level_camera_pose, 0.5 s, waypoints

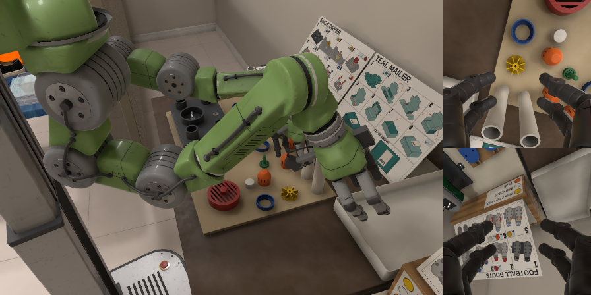R 227 450 391, 56 82 -11, 18 0 98, 60, tips 18 -38 147, 18 38 147, -18 38 147, -18 -38 147. L 163 666 726, -2 100 0, -54 -1 84, 56, tips 18 36 147, 18 -36 146, -18 -36 146, -18 36 146. Base. Camera 839, -4 65 76, 100 6 0
R557613348556582489518500598060t500500500i500500500m500500500r500500500 L541667432498600500446499584056t500500500i500500500m500500500r500500500 B500500500

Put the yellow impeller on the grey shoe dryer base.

R556636348556582489518500598060 L542692431500600500449500586056i500501500
